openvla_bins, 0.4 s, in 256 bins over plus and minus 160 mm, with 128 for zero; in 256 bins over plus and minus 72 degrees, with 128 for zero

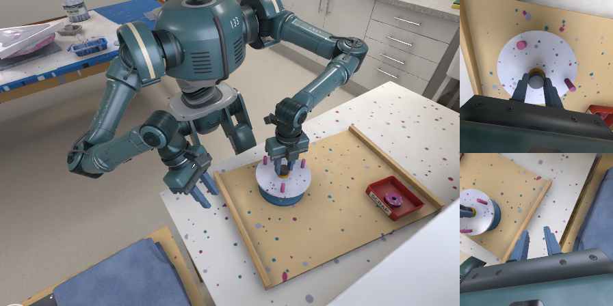R -50 106 634, 44 74 51, -43 67 -60, 31. L 164 45 797, 6 70 71, 96 -25 16, 31. Base. Camera 722, -6 -70 -72

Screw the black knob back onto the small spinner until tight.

128 128 128 128 128 128 71 128 128 128 130 145 146 46 128 128 128
